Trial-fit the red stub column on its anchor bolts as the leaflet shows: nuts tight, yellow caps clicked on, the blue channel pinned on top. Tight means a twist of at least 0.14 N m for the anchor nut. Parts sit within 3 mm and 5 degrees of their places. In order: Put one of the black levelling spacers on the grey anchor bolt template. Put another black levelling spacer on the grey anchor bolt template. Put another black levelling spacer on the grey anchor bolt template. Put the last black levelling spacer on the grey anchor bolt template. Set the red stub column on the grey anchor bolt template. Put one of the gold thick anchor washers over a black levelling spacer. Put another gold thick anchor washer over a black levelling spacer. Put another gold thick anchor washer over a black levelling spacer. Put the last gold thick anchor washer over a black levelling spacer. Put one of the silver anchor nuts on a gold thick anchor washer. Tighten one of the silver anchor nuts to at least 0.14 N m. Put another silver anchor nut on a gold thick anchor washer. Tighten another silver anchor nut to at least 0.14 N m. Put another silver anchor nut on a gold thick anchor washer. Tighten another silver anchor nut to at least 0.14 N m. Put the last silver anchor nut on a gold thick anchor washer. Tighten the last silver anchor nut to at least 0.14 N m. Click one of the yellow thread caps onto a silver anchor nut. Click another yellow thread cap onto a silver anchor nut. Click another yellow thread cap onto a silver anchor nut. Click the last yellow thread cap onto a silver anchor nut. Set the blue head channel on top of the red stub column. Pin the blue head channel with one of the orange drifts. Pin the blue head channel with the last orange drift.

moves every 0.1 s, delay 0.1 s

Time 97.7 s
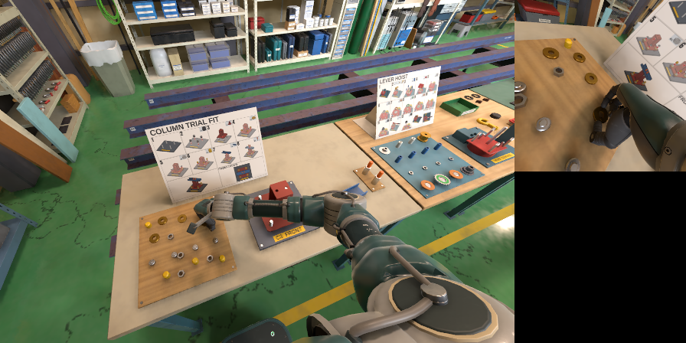C549 R449672335490599490429500571017t517524606i517569608m506544567r490540559l479540554e553608309 E480549

R502481501
R506472507501502500500
R515469516501504500500m500501498r499501499l500501499e514483509
R525472526500507500500t500502499i501496499m500501499r499502499e521480509
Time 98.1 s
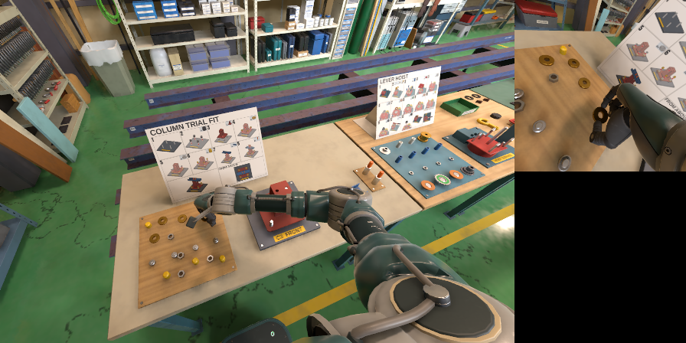C549 R452663337490599491431499572017t517524607i517568608m506544564r490541557l479541552e555606311 E480549

R533476533500508500500t500501499i501497499m500500501r500501501l500500501e525480506
R537480534500508499500m500499503r500500502e526481503
R539483533501506499500i500497499m500499503r500500503l501499502e526481501
R540485532501504499500m500500502r500500502e526480500
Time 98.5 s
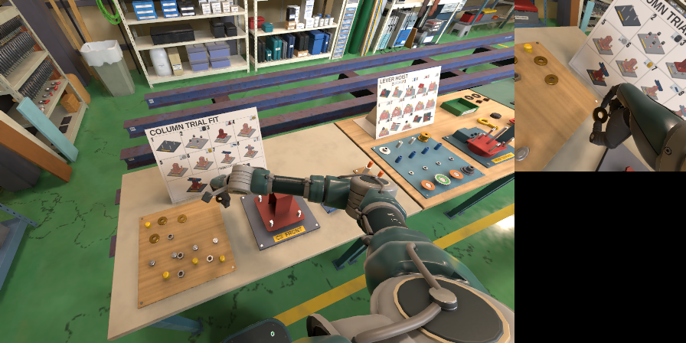C549 R466654351489599492439500579017t517524607i518568608m506544566r490542558l478541553e565597313 E480549

R542485531
R543485529500499500500
R545485526500497500500
R547485524500495500500
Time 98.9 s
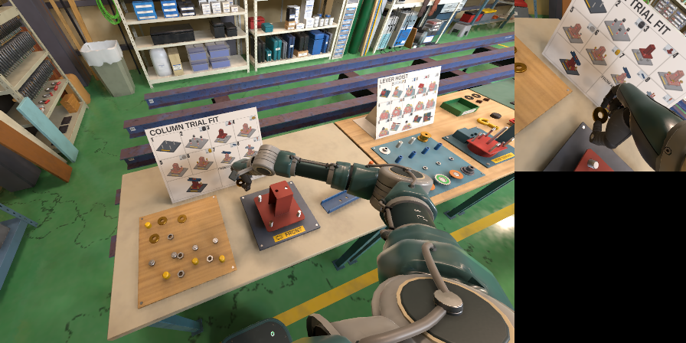C549 R485648365490599493440500580017t517524607i517568608m506544567r490542560l479540554e577588312 E480549

R548485519500495500500
R549484514500495500500
R551485505499496500500
R551487495
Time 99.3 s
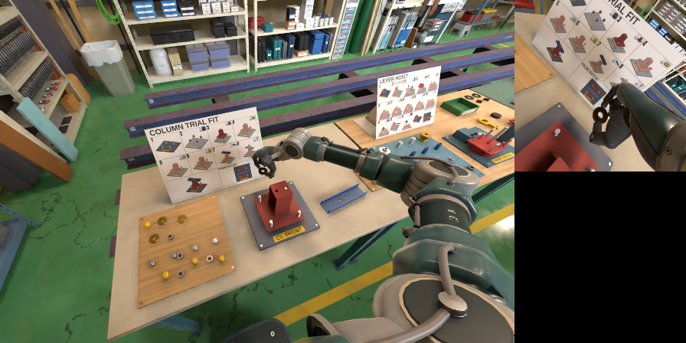C549 R506641373490599492434500575017t517524607i517568608m506544567r490542560l479540554e589580308 E480549

R546499484
R536516476499501500500
R523531477499502500500
R510540486500502500500e502505495
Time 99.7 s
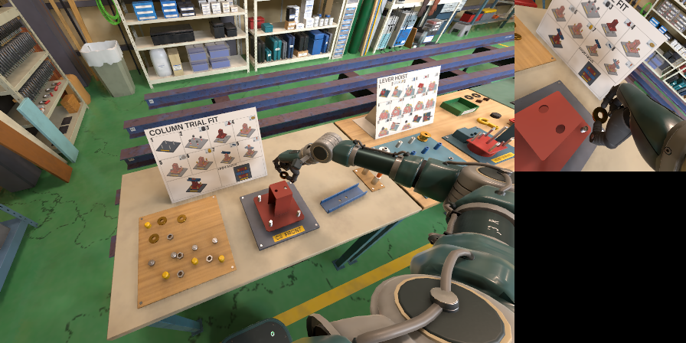C549 R524644366490599491434500575017t517524607i517568608m506544567r490542560l479540554e601573298 E480549

R502534494
R499517497
R499504497500500500500
hold
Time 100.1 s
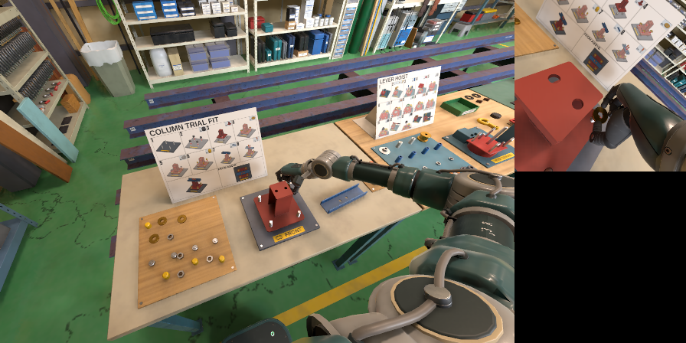C549 R526656364489599491435500576017t517524607i517568608m506544567r490542560l479540554e601575296 E480549

hold
hold
R499500499499500497500
R499501500497500494500
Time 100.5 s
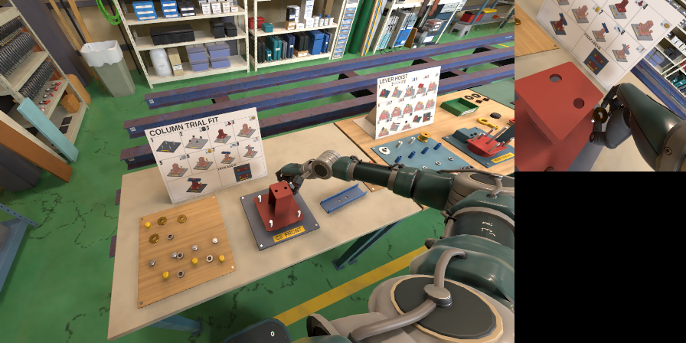C549 R526656364490599491435501576017t517524607i517568608m506544567r490542560l479540554e601575296 E480549

R499503500
R499504499
R500505498
R500506498
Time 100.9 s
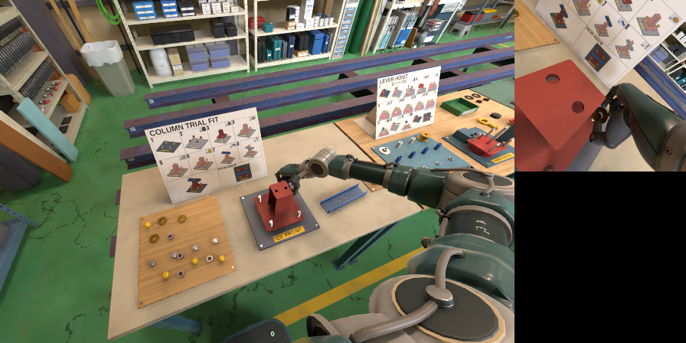C549 R526657364494599488435506576017t517524607i517568608m506544567r490542560l479540554e600576298 E480549

R499510498
R499512499
R499511499t498501499m500500501r500500501l500500501
R499509499
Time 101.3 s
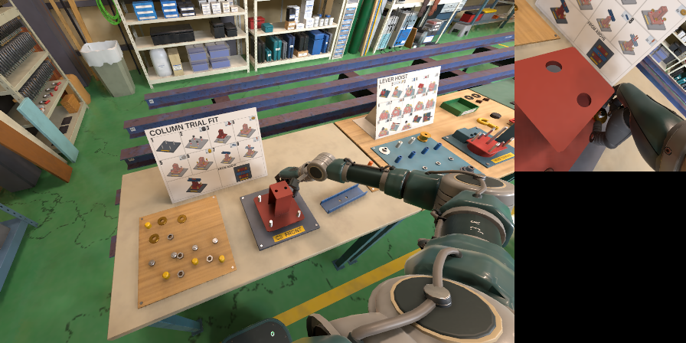C549 R526662364494599488436506576017t517524607i517568608m506544567r490542560l479540554e598578298 E480549

R499505498
hold
hold
R500500499t500501500i500499500
Rt501500500i500499500
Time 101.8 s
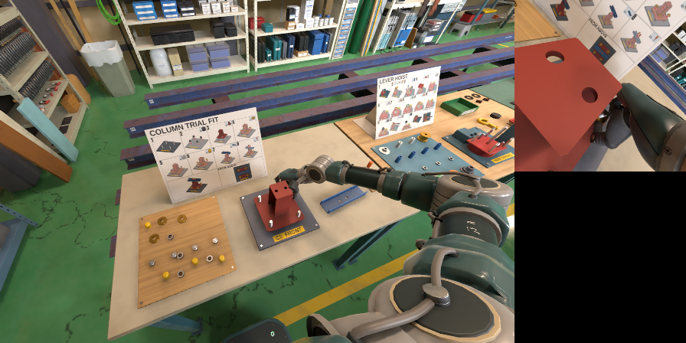C549 R526664364494599488436505576017t516524606i517568608m506544568r490542561l479540555e598580299 E480549

Rt500499500i500501500
Rt500498500i500502500
Rt499497500i500503499
Rt499496500i499503500
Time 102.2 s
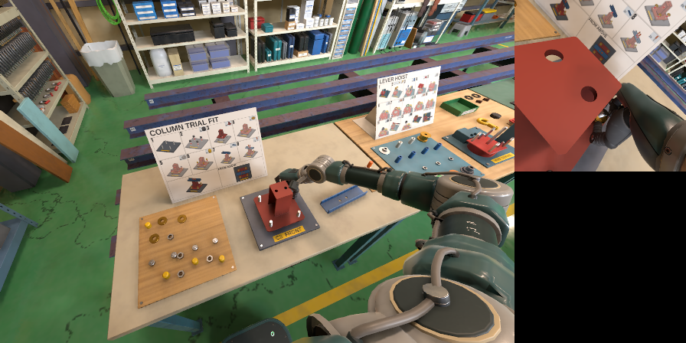C549 R526664364495599488436506576019t516523606i517569608m506544568r490542561l479540555e598580299 E480549

Rt499495500i499507500m500500502r500500502l500500502
Rm500500504l500499502
Rt500498500m500500505r500500502l500499503
Ri500501500r500500502
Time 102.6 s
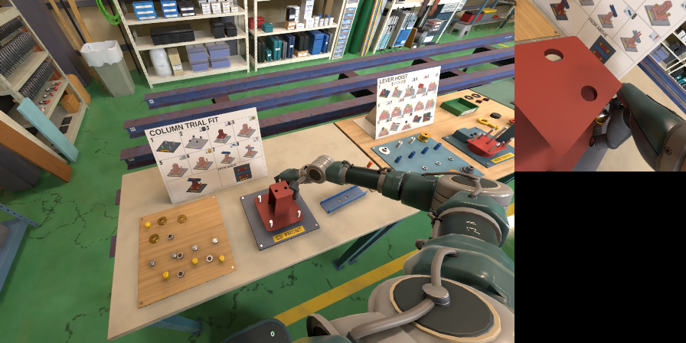C549 R526664364494599488436505576027t515518606i516576608m506544570r490542562l478540556e598580299 E480549

Rm500500502
Rm500500501r500500502l501500502
Rr500499501
Rm500500501r500499501
Rr500499501
R499488498
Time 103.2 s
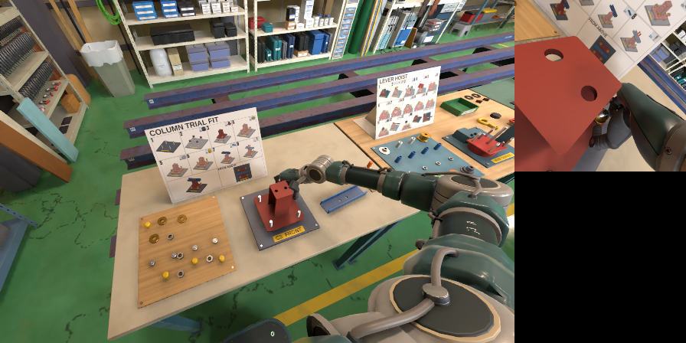C549 R526664364494599488436505576028t516517606i516577608m506544574r490541565l479539560e598580299 E480549

R499469499
R496455503501502500500
R492451509501503499500
R481460515501504499500
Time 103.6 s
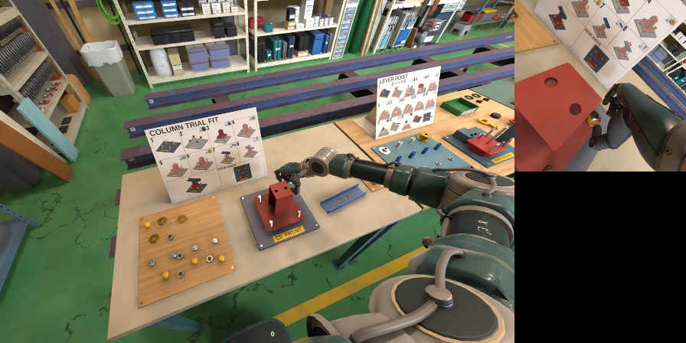C549 R526653365494599489436505577028t516517606i516577608m506544574r490540566l479539560e600575298 E480549

R466477520501504499500
R454494517501504498500e470513526
R448505507502505498500
R447510497502505499500
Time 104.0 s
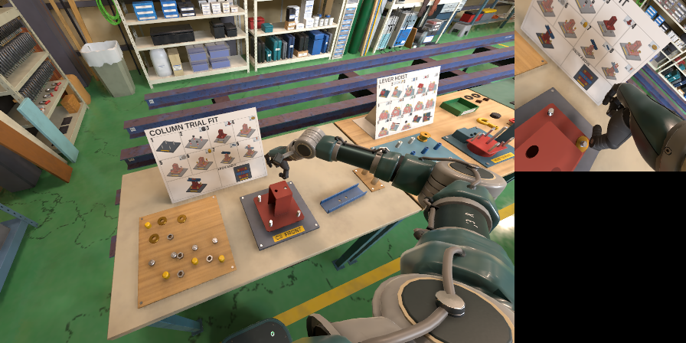C549 R513642373496599491441505581028t516517606i516577608m506544574r490540566l479539560e592577305 E480549

R447511489502506499500
R448511485502507499500
R448510482502508499500
R449509480502509500500e463520510
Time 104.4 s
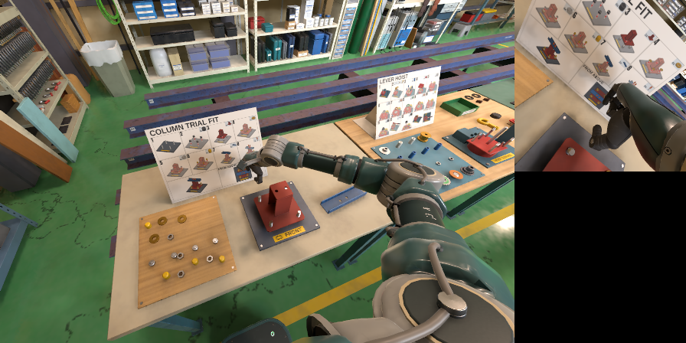C549 R490647370496600493449504586028t516517606i516577608m506544574r490540566l479539560e578586313 E480549

R450507478501510501500e462518509
R451505477501511501500e460519506
R451504475501512501500e457519503
R451502474500512502500
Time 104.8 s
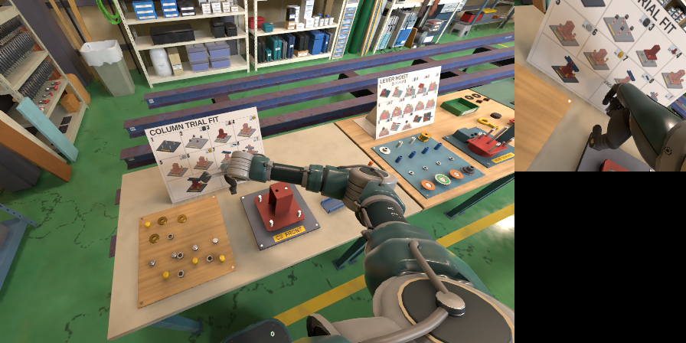C549 R469650361495600495462502593028t516517606i516577608m506544574r490540566l479539560e561594316 E480549

R452501473500512503500
R452501473501513503500
R453502473501513502500e450513493
R453505472500512502500e450510491
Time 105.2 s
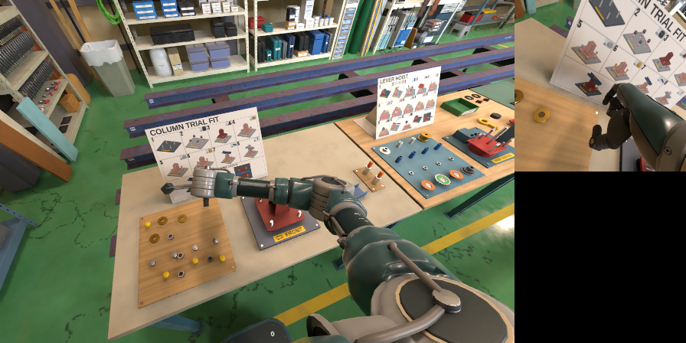C549 R448651350490599497481501598028t516517606i516577608m506544574r490540566l479539560e541603315 E480549

R454510472500510502500e451511486
R463520477501508502500e460512483
R478531485501506501500e474512483
R491529493501504501500e486510487
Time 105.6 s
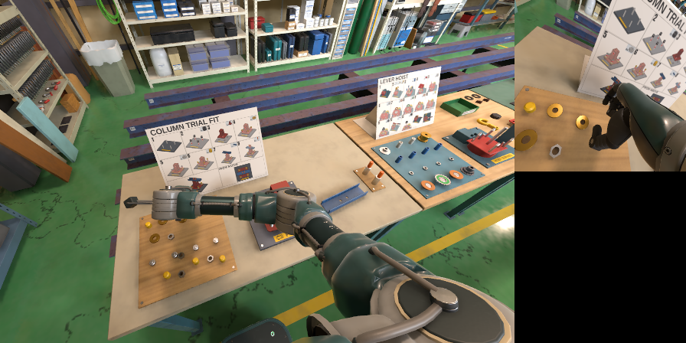C549 R430656339487599499496500600028t516517606i516577608m506544574r490540566l479539560e521608310 E480549

R498516497e495505494
hold
hold
hold
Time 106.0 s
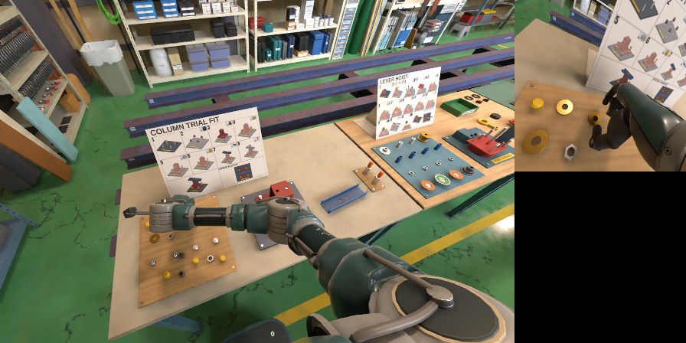C549 R427664338486599500500500600028t516517606i516577608m506544574r490540566l479539560e518610306 E480549

R500507499
R500515499
R500517498
R500513499500500500500
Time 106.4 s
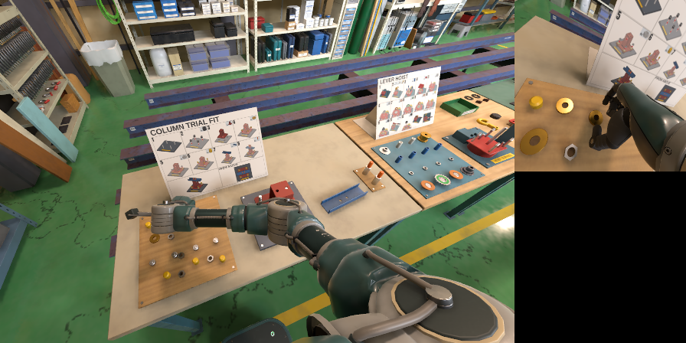C549 R427667338486599500500500600028t516517606i516577608m506544574r490540566l479539560e518611305 E480549

R500510499
R500508499
R499504498
hold
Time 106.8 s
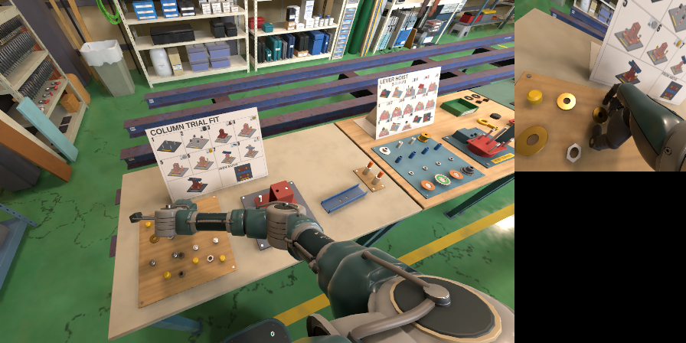C549 R427672338486599500500500600028t516517606i516577608m506544574r490540566l479539560e517613304 E480549

Rt501499500
R500501499
Rt501502500i500497500
Rt501505500i500495500
Ri501495500
Ri501495500
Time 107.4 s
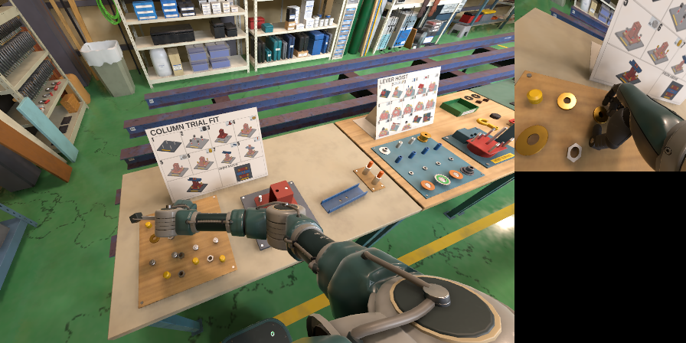C549 R427672338486599500500500600025t516519606i516574608m506544574r490540566l479539560e517613304 E480549

R500501499i501495500
Rt500502500i500495500
Rt500497500i500495500
Ri500498500
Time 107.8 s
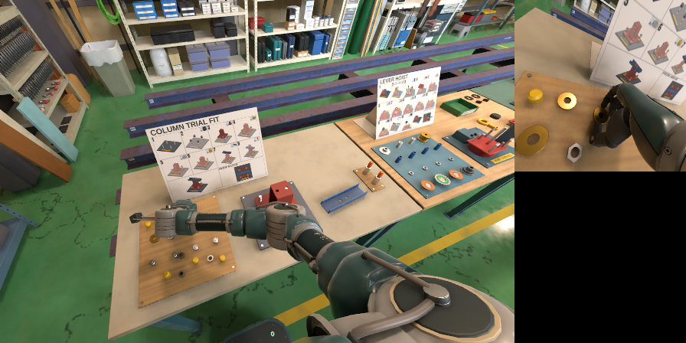C549 R427672338486599500500500600019t517522606i517568608m506544574r490540566l479539560e517613304 E480549

Rt500502500i500499499m500500499l500500499
Rt500506499i500497498m500500497r500500497l500500497
hold
Ri500495499m500500497r500500497l501500497
Ri501495499m500500497r500500497l501501497
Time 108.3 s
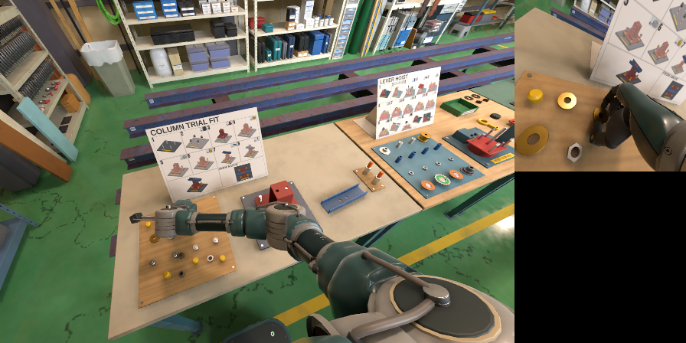C549 R427672338486599500500500600017t517523606i517567607m506544572r490540563l479539557e517613304 E480549

Rm500500497
Rt500503499m500500497r500500497l500500498
R500500499m500500497r500500497l500500498
R500494499
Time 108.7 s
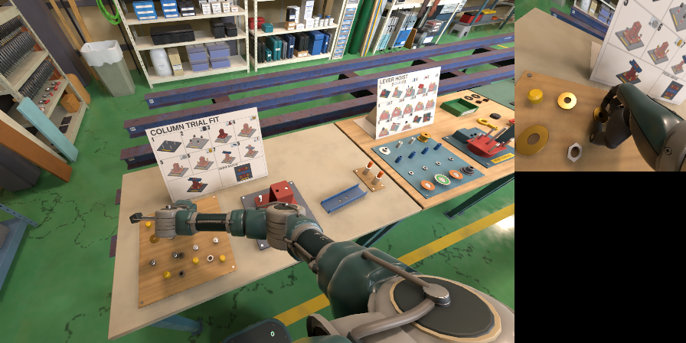C549 R427672338486599500500500600017t517524606i517568608m506544568r491540560l479540555e517613304 E480549

R500486499m500500497r499501498l500501498
R502476499
R508469498e510491512
R520465497500499500500m500501498r500501499l500501499
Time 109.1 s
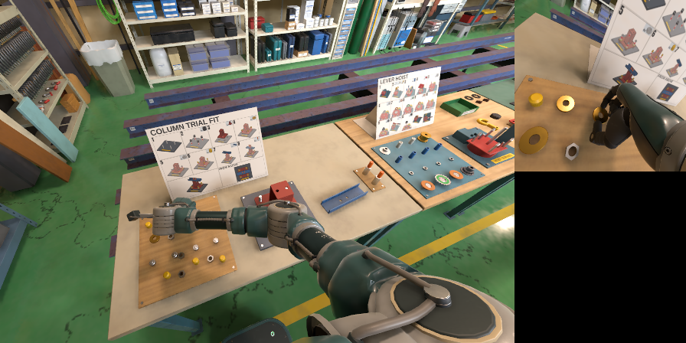C549 R428667338486599500500500600017t517524607i517568608m506544565r490541558l479541552e519612305 E480549

R531464497
R540468497500498499500
R544471497500496498500r500501499e543490512
R546475498500495498500e547487510
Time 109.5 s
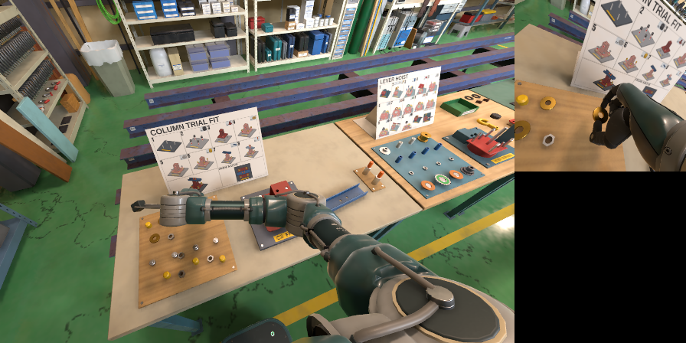C549 R440652337486599500498500600017t517524607i517568608m506545563r490542557l478542551e531609310 E480549

R547477499499494498500e549486507
R547479499499493499500e551485503
R548480499500493499500e553483500
R549482499500493499500e554480496
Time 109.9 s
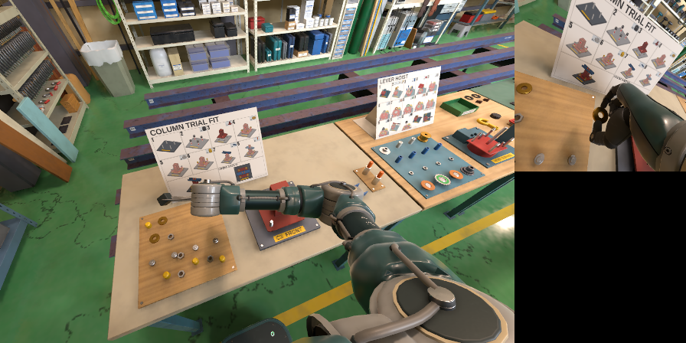C549 R460642337488599499489500599017t517524607i517568608m506545563r490542556l478542551e553603313 E480549

R549483500500493499500e554477492
R549484500500494499500e554474488
R549485500500495499500
R550487500500495500500
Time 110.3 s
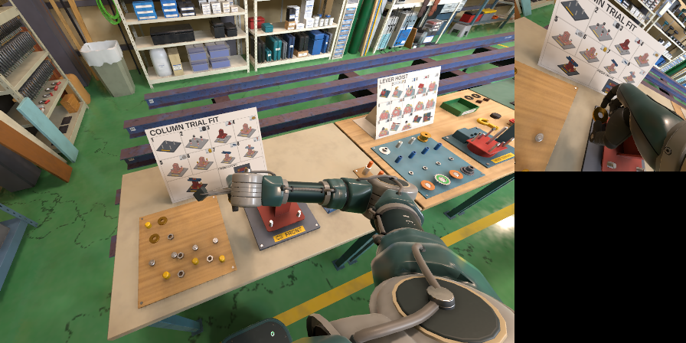C549 R482635337489599498479500598017t517524607i517568608m506545563r490542556l478542551e576593310 E480549

R550487501
R550488501
R550489501
R551491501499502500500
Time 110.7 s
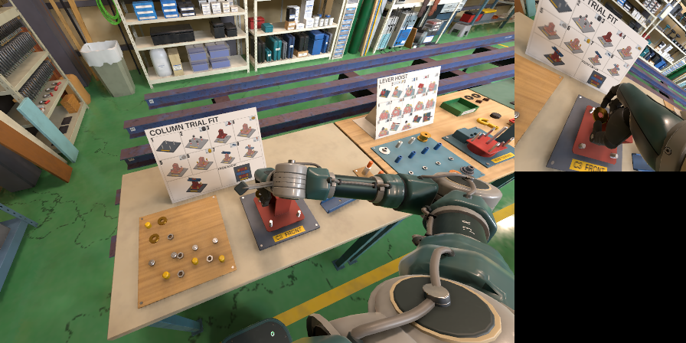C549 R504629338489599498475499597017t517524607i517568608m506545563r490542556l478542551e597579299 E480549

R551492501499504501500
R551495501500506501500
R550501500500508501500
R540515499500509501500
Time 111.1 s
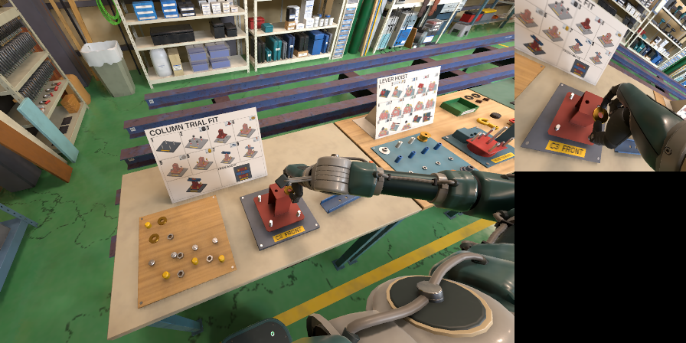C549 R526626339488599498480500598017t517524607i517568608m506545563r490542556l478542551e612561284 E480549

R527530498500510501500
R509542497499509501500
R494548497500508500500
R490548497500505500500
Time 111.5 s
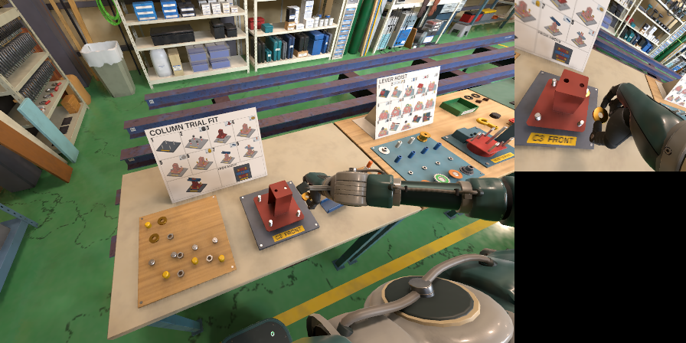C549 R538638339486599499494500600017t517524607i517568608m506545563r490542556l478542551e614556280 E480549

R493541497500503500500
R497524498
hold
hold
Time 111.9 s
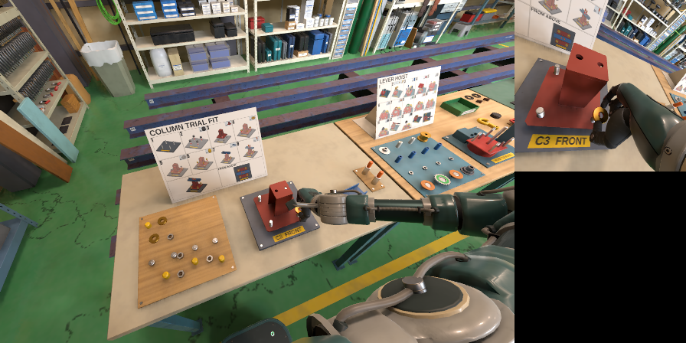C549 R536655338486599499499501600017t517524607i517568608m506545563r490542556l478542551e611568284 E480549

hold
R499499499
hold
R499500499500500501500
R500502499500500503500
R500504499500500504500
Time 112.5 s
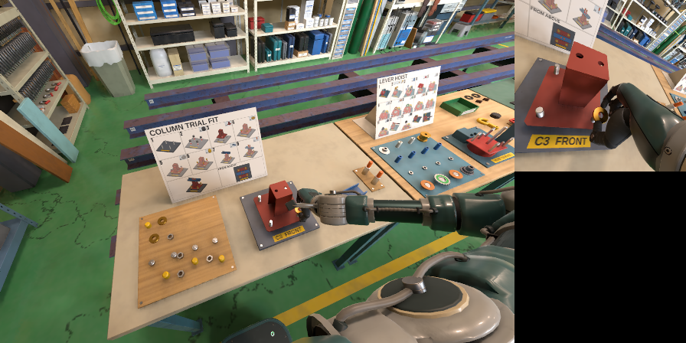C549 R535655338485599499500501600017t517524607i517568608m506545563r490542556l478542551e611569284 E480549

R500505499
R500505499
R499505499
R499507498
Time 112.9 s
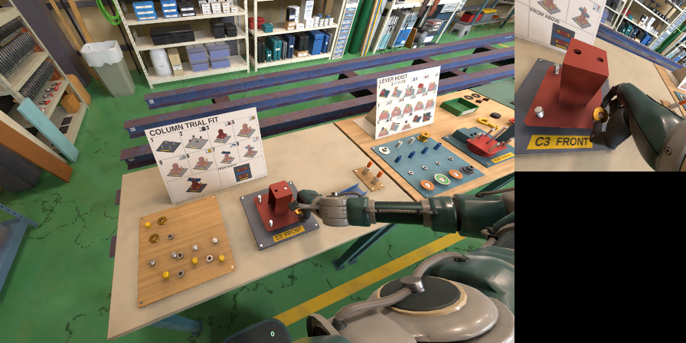C549 R536657339481598499500501600017t517524607i517568608m506545563r490542556l478542551e611569284 E480549

R499511498
R500513499e496506504
R500511499e497503504
R499507499
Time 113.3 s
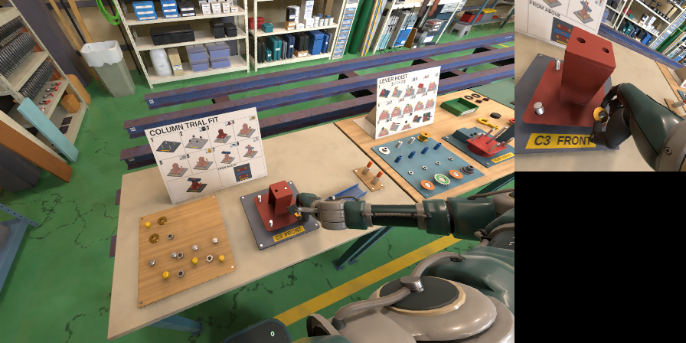C549 R536662338482598499500501600017t517524607i517568608m506545563r490542556l478542551e610571285 E480549

hold
hold
hold
hold
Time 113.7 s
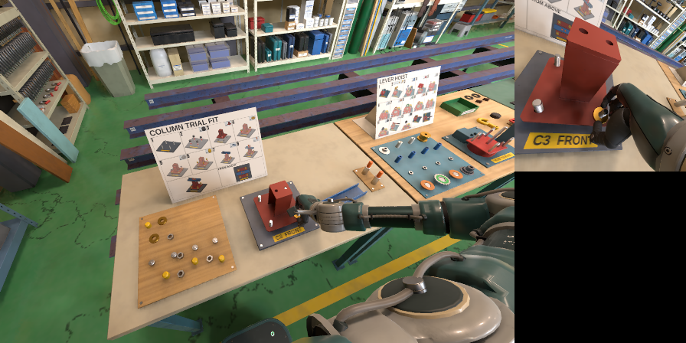C549 R535664338481598499500501600017t517524607i517568608m506545563r490542556l478542551e609572286 E480549

Rt499502499i501496498r500501500
Rt499501500i500498500r500501500
Rt500499500i500501500r500499500
Rt500498500r500499500
Rt500497500i500502500
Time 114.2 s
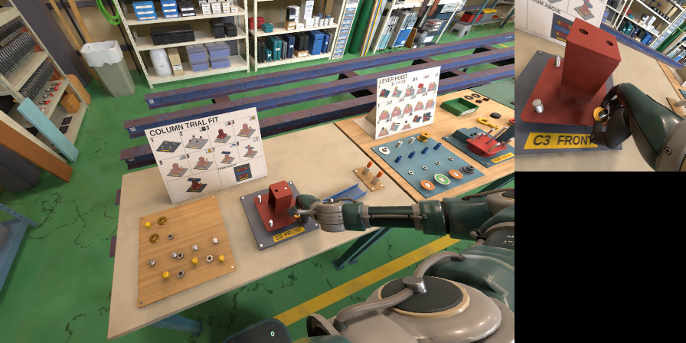C549 R535664338481598499499501600018t517524607i517569608m506545563r490542556l478542551e609572286 E480549

Rt500497500i500503500
Rt499495500i499506500m500499502r500500501l500499501
Rt499495500i499507499m500499505r500498503l500498504
Rm500498507r500499506l500499503
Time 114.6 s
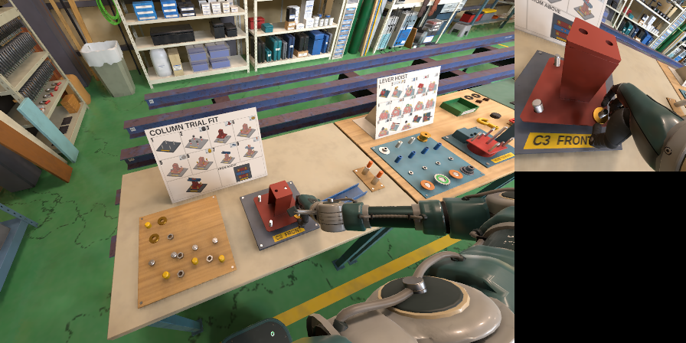C549 R536664338481598499500501600025t516519607i517573608m506544564r490542557l478541552e609572285 E480549

Rm500499507l501499506
Rm500500506r500500503
Rr500500502l501499504
Rr500500502l500500502
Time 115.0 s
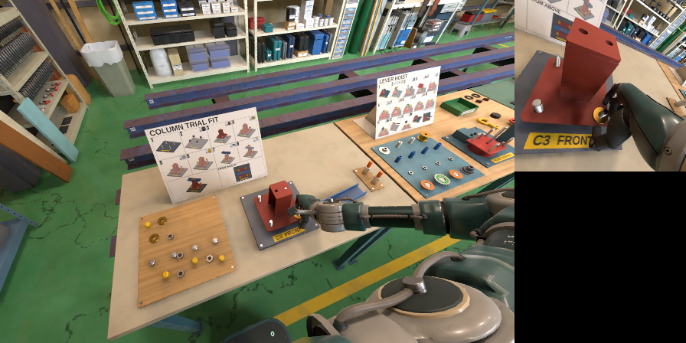C549 R536664338481598499499501600029t516516607i516577607m506543573r490541563l479539558e609572285 E480549

Rm500500501r500500502l500500501
Rr500500502
R499496499
R499479499
R500461499501499500500
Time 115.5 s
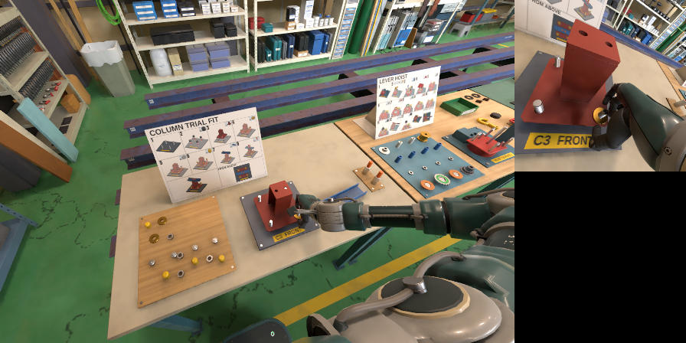C549 R535663338481598499499501600029t516516607i516577607m506543574r490540565l479539559e609572285 E480549

R499450499500496499500
R497446500500494499500
R492446500500493499500
R484450501500492499500
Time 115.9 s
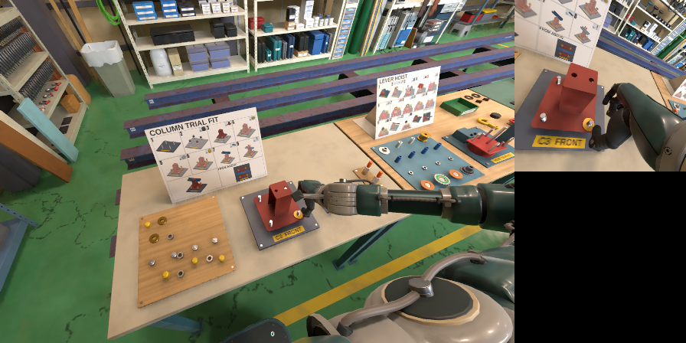C549 R535641339483598499493500600029t516516607i516577607m506543574r490540565l479539559e613561282 E480549

R469461501500491499500
R456474501500490499500
R447486501500489499500
R444494501500488498500
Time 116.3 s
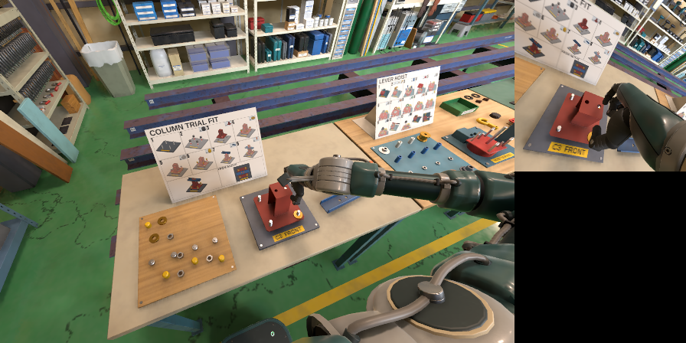C549 R521626340485599497479500598029t516516607i516577607m506543574r490540565l479539559e611562286 E480549

R444499499501487498500e467533536
R445502498501487499500e465527533
R445503498501486499500
R445505498501485500500
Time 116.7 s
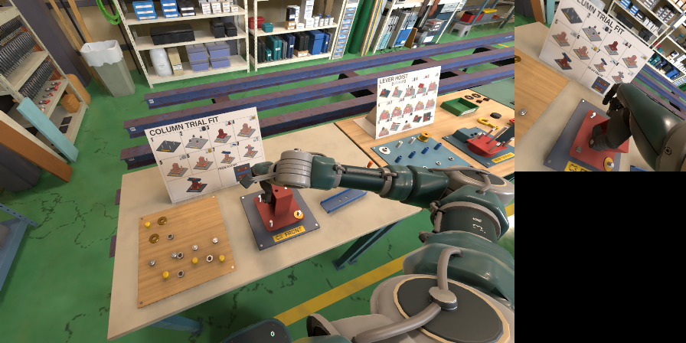C549 R497626339488599494461500592029t516516607i516577607m506543574r490540565l479539559e597577301 E480549

R445506498501485500500
R446507498500485500500
R446508498500484500500
R446509497501483500500e457509518
